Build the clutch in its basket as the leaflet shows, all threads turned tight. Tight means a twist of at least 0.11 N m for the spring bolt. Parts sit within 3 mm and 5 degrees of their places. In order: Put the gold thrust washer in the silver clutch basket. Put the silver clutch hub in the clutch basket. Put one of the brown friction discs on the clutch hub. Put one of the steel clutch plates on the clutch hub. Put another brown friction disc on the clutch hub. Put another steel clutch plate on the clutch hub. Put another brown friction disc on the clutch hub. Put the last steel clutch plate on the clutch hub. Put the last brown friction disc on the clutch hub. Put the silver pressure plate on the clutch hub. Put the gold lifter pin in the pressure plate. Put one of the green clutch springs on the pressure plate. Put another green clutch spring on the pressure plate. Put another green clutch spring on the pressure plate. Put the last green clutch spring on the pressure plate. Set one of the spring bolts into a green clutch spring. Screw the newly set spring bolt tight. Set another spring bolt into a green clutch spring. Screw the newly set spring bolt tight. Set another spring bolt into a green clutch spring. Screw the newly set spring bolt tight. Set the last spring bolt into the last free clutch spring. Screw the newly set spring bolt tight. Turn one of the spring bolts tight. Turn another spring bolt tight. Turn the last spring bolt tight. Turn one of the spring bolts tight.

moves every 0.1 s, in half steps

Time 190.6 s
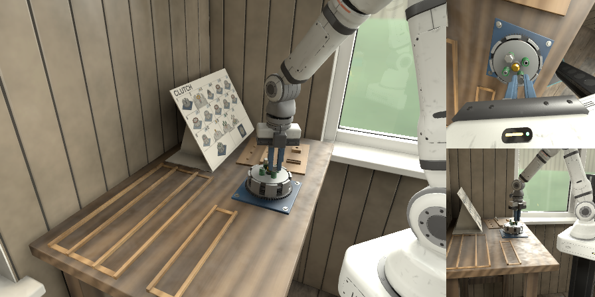C526 R537605430500600501599500486013e574481374

R498502498500620502500
R498500500500620502500
R498500500500620502500
R498500500500620502500
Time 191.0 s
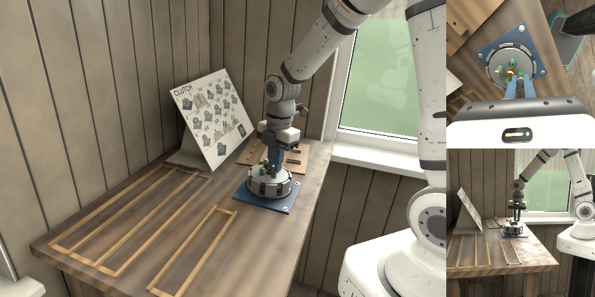C526 R537605430500600500556500417013e574481374

R498500500500620502500
R498500500500620502500
R498500500500616502500
R498500500500604500500
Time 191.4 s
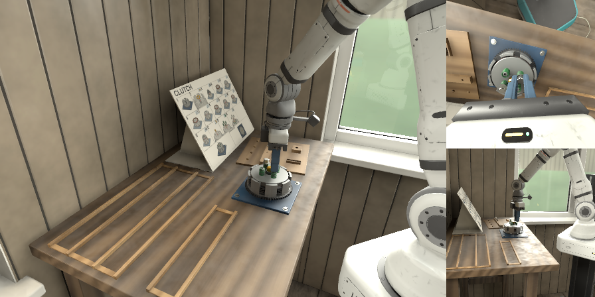C526 R537605430500600500477500403013e574481374

R498500500500590500500
R498500500502568500500
R500500500502548500510
R500500500500526500509
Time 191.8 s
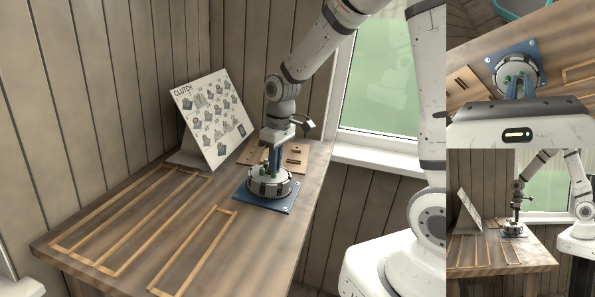C526 R536605430500600500432501426014e574481374

hold
hold
hold
hold
R500500500500454500500
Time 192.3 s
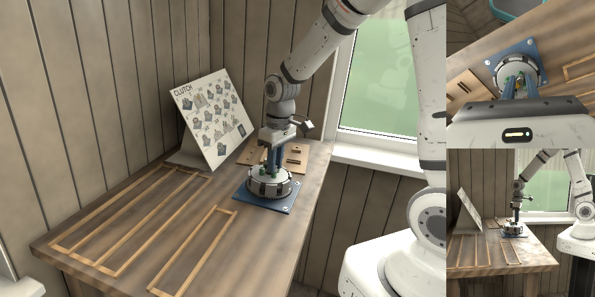C526 R536605430500600500429500429022e574481374

R500500500500408500500
R500500500500384500500
R500500500500382500500
R500500500500380500500
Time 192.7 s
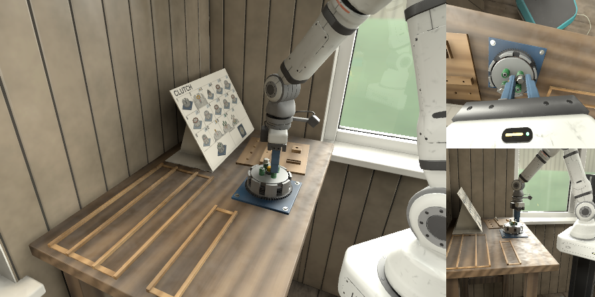C526 R536605430500600500493500400022e574481374

R500498500500380500500
R500498500500382500500
R500498500500382500500
R500500500500382498500
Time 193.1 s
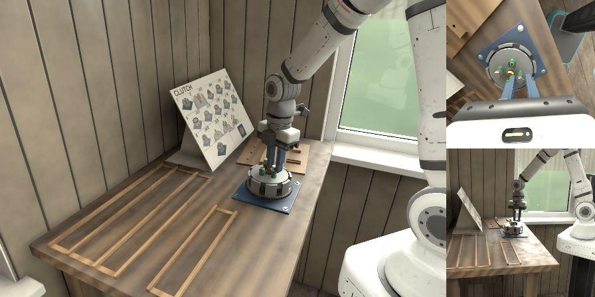C526 R536605430500600500562500421022e574481374

R500500500500380498500
R500500500500380500500
R500500500500382500500
R500500500500382498500
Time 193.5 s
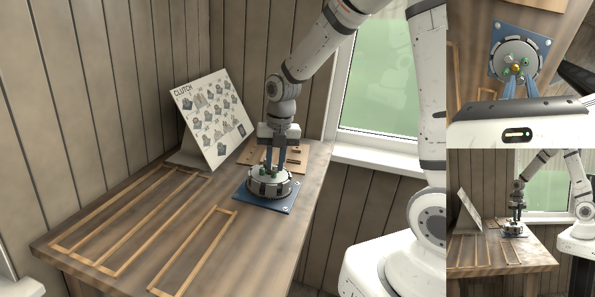C526 R537605430500600500600500503022e574481374

R500498500500382498500
R500498500500380498500
R500498500500380500500
R500500500500380500500
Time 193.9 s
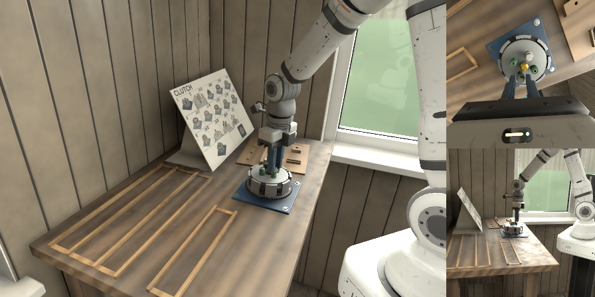C526 R536604430500600500564500577022e574481374

R500500500500382498500
R500500500500382498500
R500500498500382498500
R500500500500382500500
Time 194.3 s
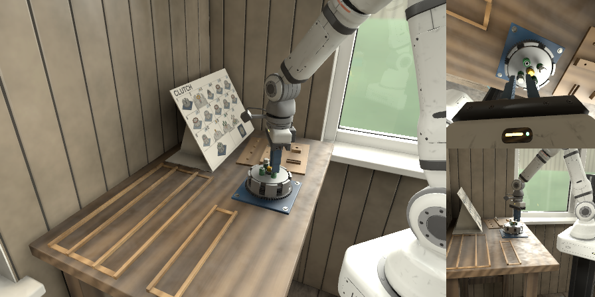C526 R536604430500600500487500599022e574481374

R500498500500380500500
R500498500500380500500
R500500500500384498500
R500500500500404498500
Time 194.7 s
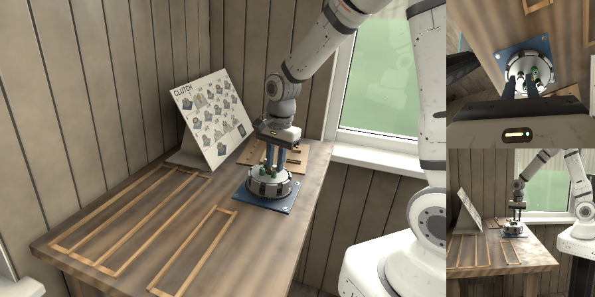C526 R537604430500600500418500557022e574481374

R500500500500428500500
R500498500500460500500
hold
R500500500500498500500
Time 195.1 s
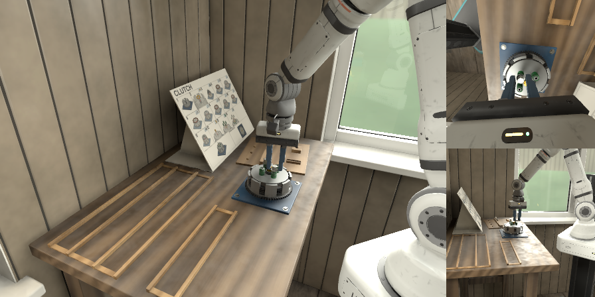C526 R537604430500600500404500526022e574481374

R500500500500500500479
hold
hold
hold
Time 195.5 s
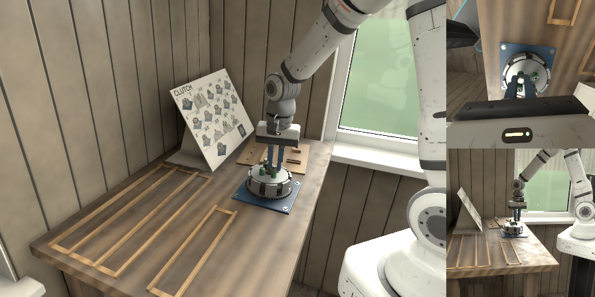C526 R536604430500600500403500526013e574481374

hold
hold
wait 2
R500500500500546500500
R500500500500594500500
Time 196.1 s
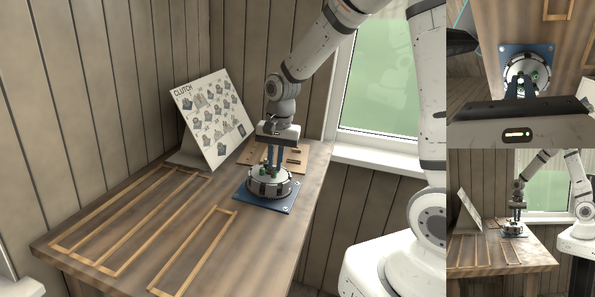C526 R536604430500600500407500536013e574481374

R500500500500618502500
R500500500500618502500
R500500500500618500500
R500500500500618500500
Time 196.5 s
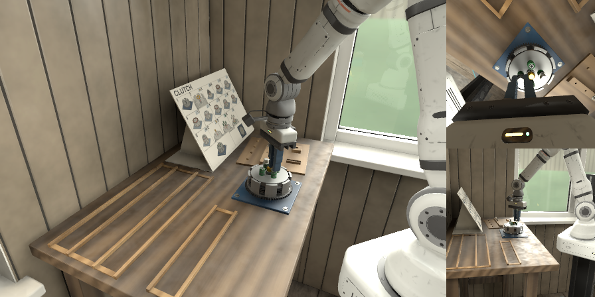C526 R536604430500600500473500596013e574481374

R500500500500618500500
R500500500500620502500
R500500500500620502500
R500500498500620502500
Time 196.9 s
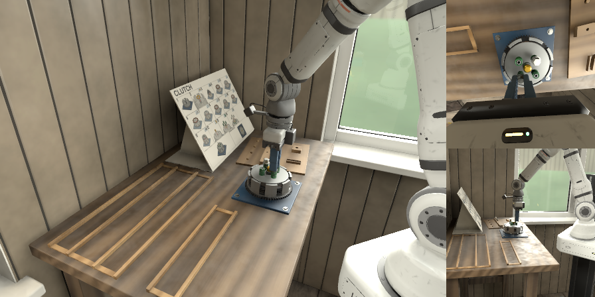C526 R536604430500600500554500584013e574481374

R500500498500618500500
R500500498500618500500
R500500498500618500500
R500500498500620500500
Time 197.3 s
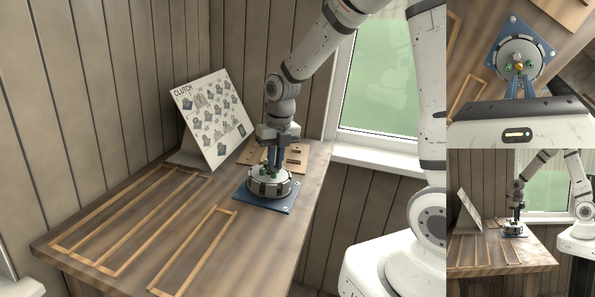C526 R537604430500600500596500527013e574481374

R500500498500620502500
R500500498500618502500
R500500498500618502500
R498500498500620500500
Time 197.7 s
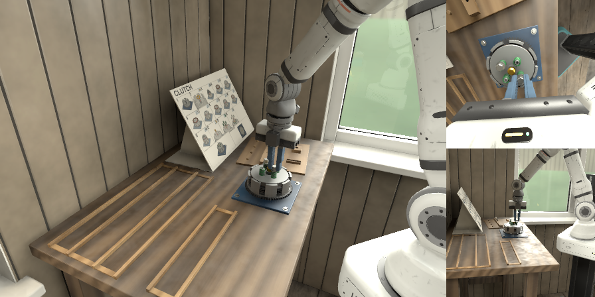C526 R537604430500600500579500438013e574481374

R498500498500620500500
R498500498500618502500
R498500500500618502500
R498500500500620502500
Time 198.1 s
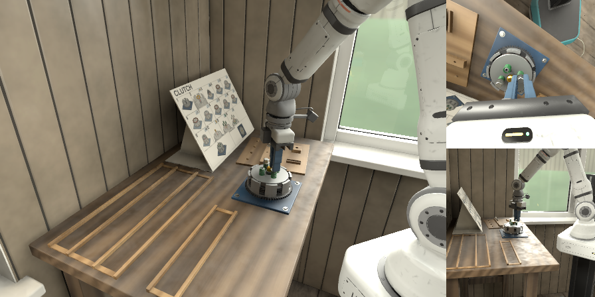C526 R537604430500600500507500400013e574481374

R498500500500620500500
R498500500500616500500
R498500500502596500500
R500500500502572502510
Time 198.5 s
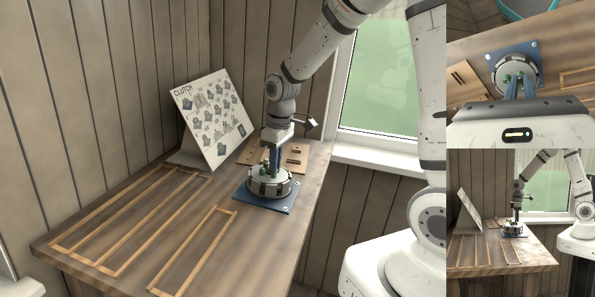C526 R537604430500600500438500422013e574481374

R500500500500540500509
R500500500500516500500
hold
hold
hold
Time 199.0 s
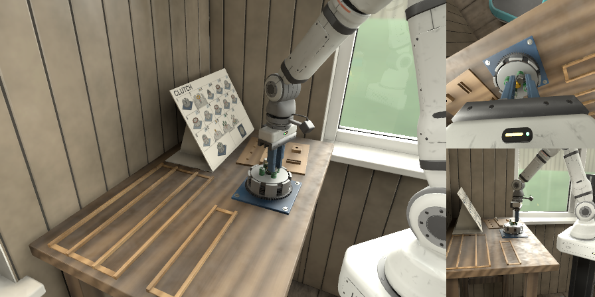C526 R537604430500600500429500430022e574481374

R500500500500454500500
R500500500500406500500
R500500500500382500500
R500500500500382500500
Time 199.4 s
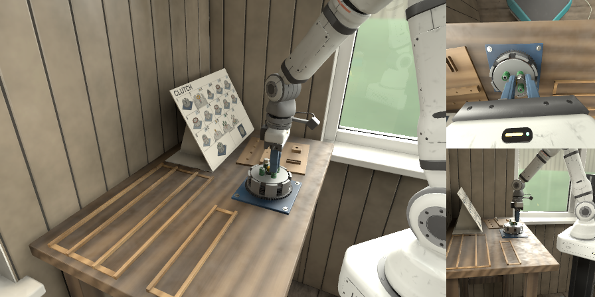C526 R537604430500600500463500407022e574481374

R500500500500382498500
R500500500500380498500
R500500500500380500500
R500500500498382500500
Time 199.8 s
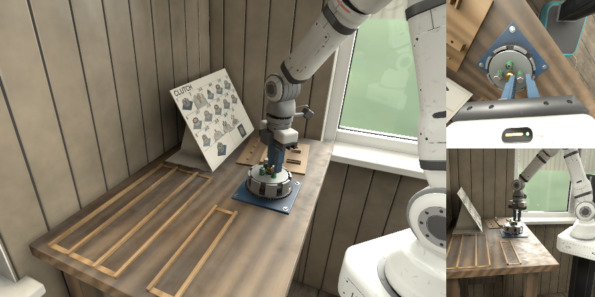C526 R536605430500600500553500415022e574481374

R500498500500382500500
R498498500500382498500
R500500500500380498500
R500500500500380500500
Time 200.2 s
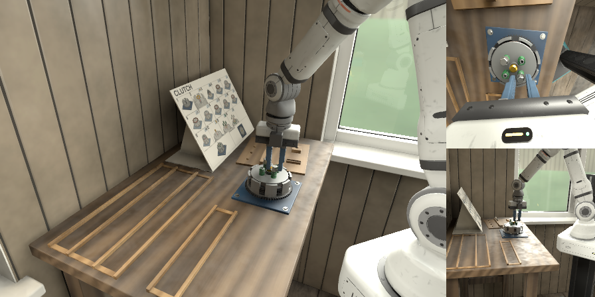C526 R536604430500600500598500483022e574481374

R500500500500382500500
R500498500500382500500
R500500500500380498500
R500500500500380498500
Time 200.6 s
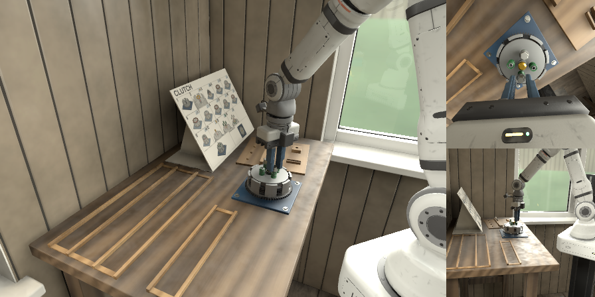C526 R536604430500600500579500562022e574481374

R500500500500382498500
R500500500500382500500
R500500500500382500500
R500500500500382500500
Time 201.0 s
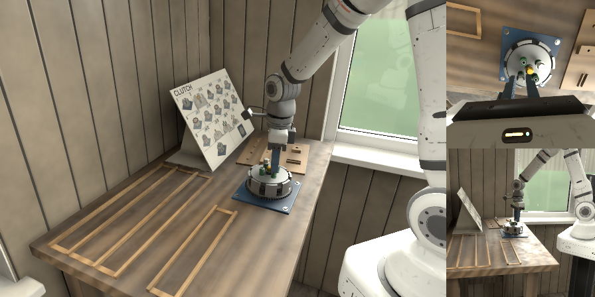C526 R536604430500600500518500598022e574481374

R500500500500380498500
R500500500500380498500
R500500500500382500500
R500498500500386500500
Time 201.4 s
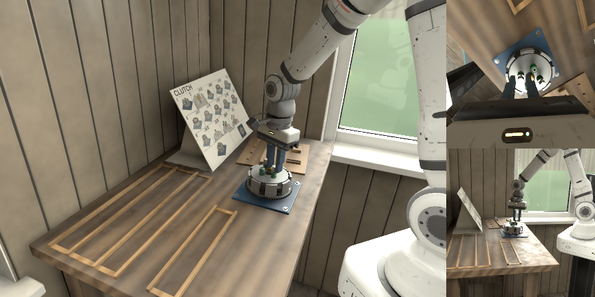C526 R536605430500600500439500579022e574481374

R500498500500404500500
R500500500500426500500
R500500500500458500500
hold
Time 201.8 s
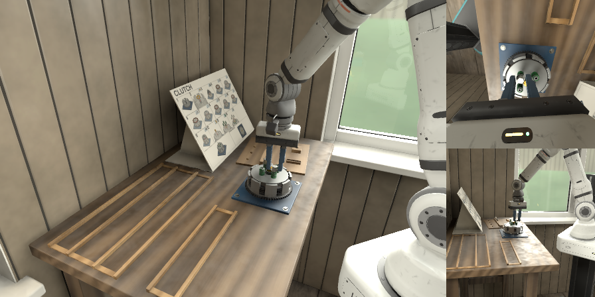C526 R537604430500600500404500527022e574481374

hold
R500500500500502500479
hold
hold
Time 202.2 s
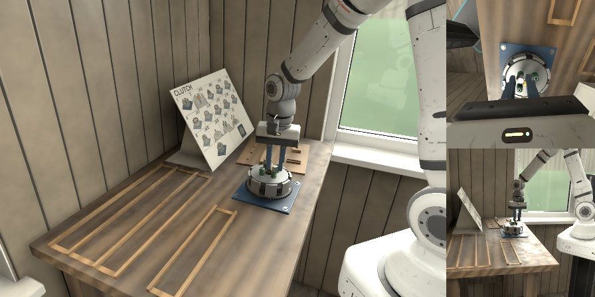C526 R537604430500600500404500526017e574481374

hold
hold
hold
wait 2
R500500500500546500500
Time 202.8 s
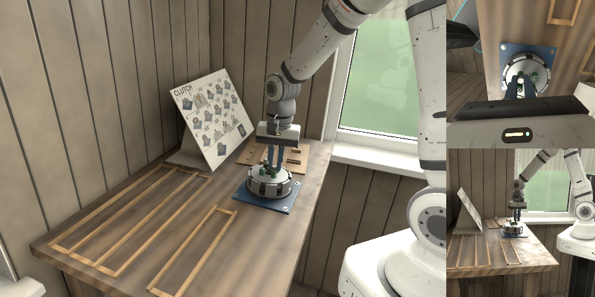C526 R536604430500600500404500528013e574481374

R500500500500592500500
R500500500500616500500
R500500500500618500500
R500500500500620500500
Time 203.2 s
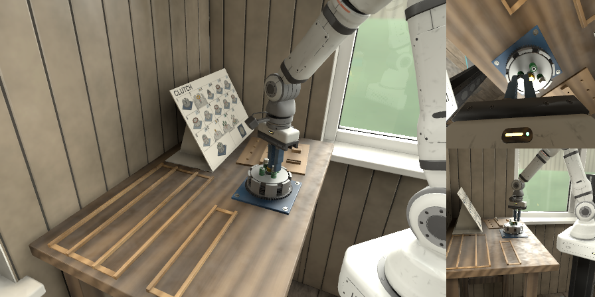C526 R536604430500600500454500589013e574481374

R500500500500620500500
R500500500500618500500
R500500500500618502500
R500500500500618502500
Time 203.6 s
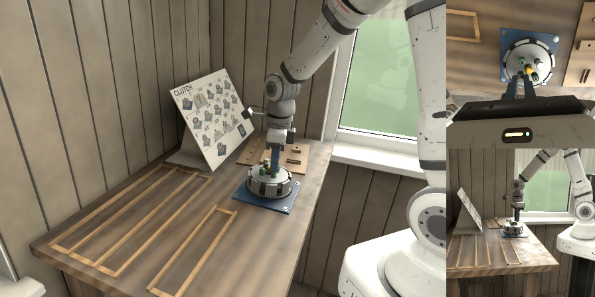C526 R536604430500600500525500597013e574481374

R500500500500620500500
R500500498500620500500
R500500498500618500500
R500500498500618500500
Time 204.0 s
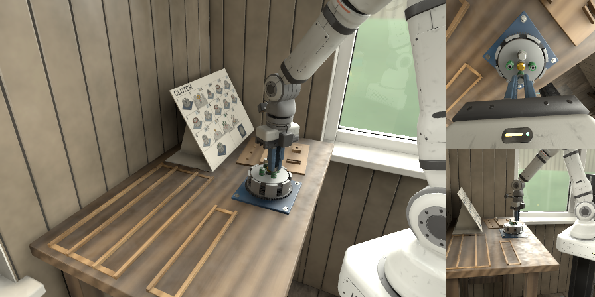C526 R536605430500600500593500537013e574481374

R500500498500620500500
R500500498500620502500
R500500498500618502500
R500500498500618500500
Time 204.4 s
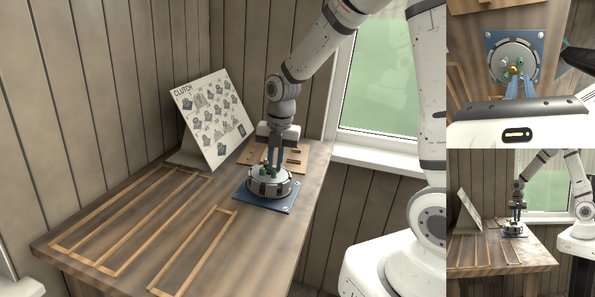C526 R537605430500600500590500456012e574481374

R498500498500618500500
R498500500500620500500
R498500500500620502500
R498500500500620502500
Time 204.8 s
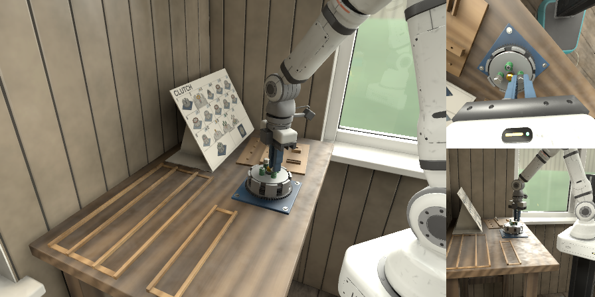C526 R537605430500600500527500404013e574481374

R498500500502618502500
R498500500502618500500
R498500500500616500500
R498500500500598502500
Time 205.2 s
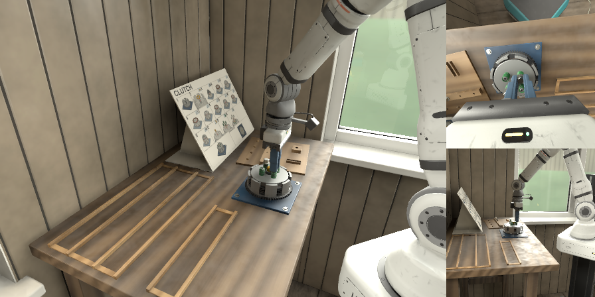C526 R537605430501600500449500414013e574481374

R498500500500572502510
R498500500500540500509
R498500500500516500500
hold
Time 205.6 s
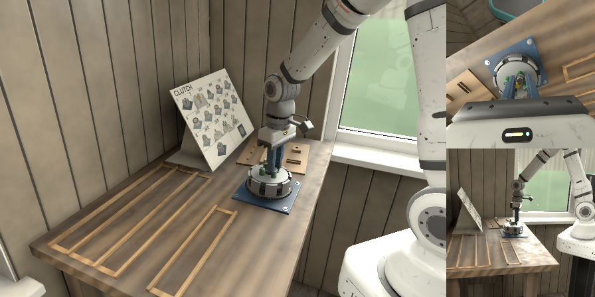C526 R536605430500600500429500430022e574481374

hold
hold
R500500500500452500500
R500500500500406500500
R502500500500384500500
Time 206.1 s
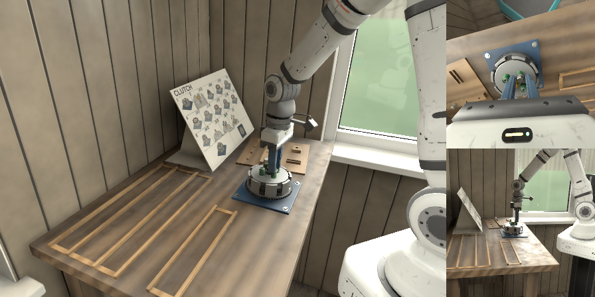C526 R536605430500600500445500417022e574481374

R502498500500382500500
R500498500500380500500
R500500500500380498500
R500500500500382498500
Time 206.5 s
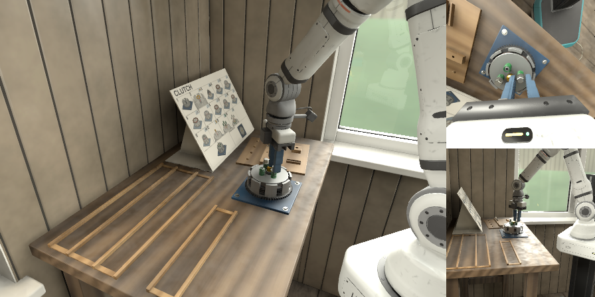C526 R537605430500600500535500406022e574481374

R500500500500382500500
R500500500500382500500
R500500500500382500500
R498500500500380498500
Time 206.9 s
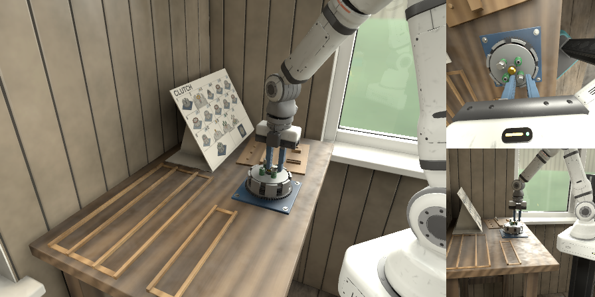C526 R537605430500600500588500453022e574481374

R500500500500380498500
R500500500500380500500
R500500500500382500500
R500498500500382500500
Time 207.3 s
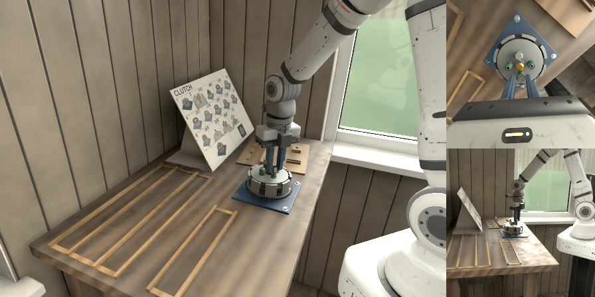C526 R536605430500600500590500544022e574481374

R500498500500382498500
R500500500500382498500
R500500500500380498500
R500500500500380500500
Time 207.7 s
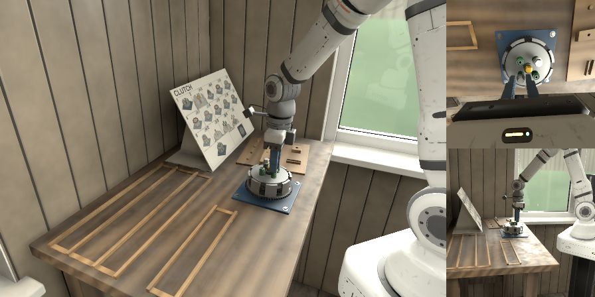C526 R536605430500600500538500592022e574481374

R500500500500382500500
R500500500500382498500
R500500500500380498500
R500498500500380500500
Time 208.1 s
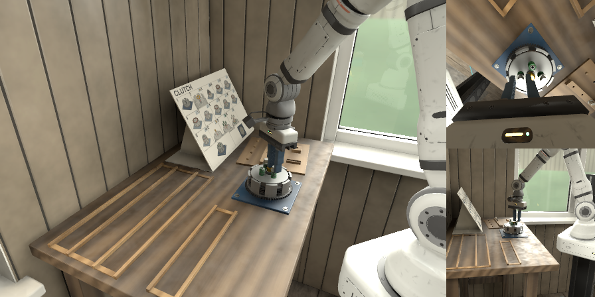C526 R536605430500600500457500590022e574481374

R500500500500386500500
R500500500500404500500
R500500500500428500500
R500500500500460500500
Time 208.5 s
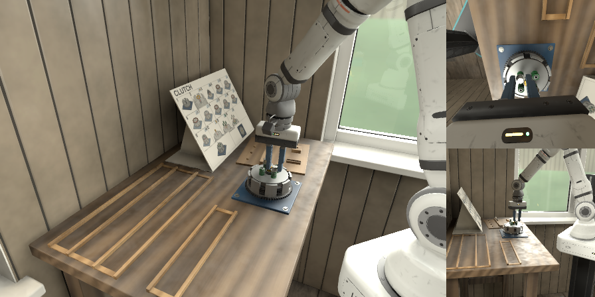C526 R536605430500600500407500537022e574481374

R500500500500484500500
hold
R500498500500500500479
hold
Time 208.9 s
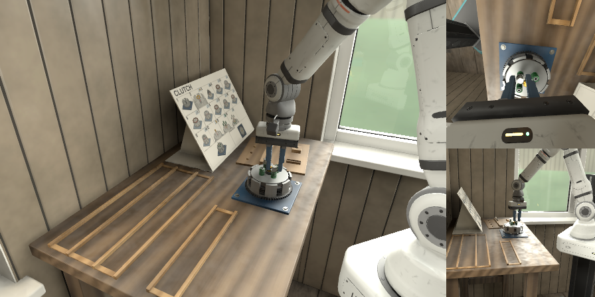C526 R536605430500600500403500526022e574481374

hold
hold
hold
hold
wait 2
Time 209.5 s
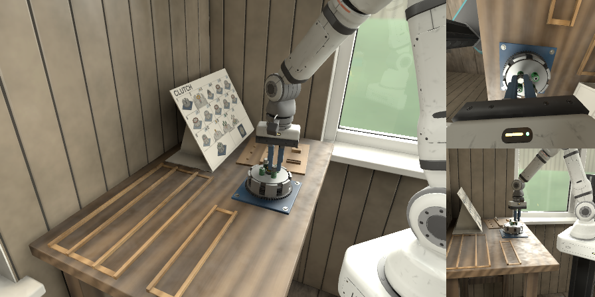C526 R536604430500600500403500526013e574481374

R500500500500546500500
R500500500500594500500
R500500500500618500500
R500500500500618500500
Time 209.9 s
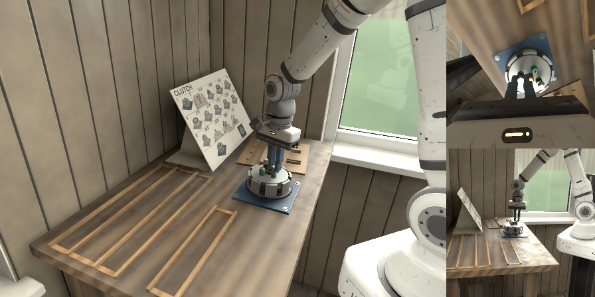C526 R536604430500600500429500570013e574481374

R500500500500618500500
R500500500500618500500
R500500500500620500500
R500500500500620502500
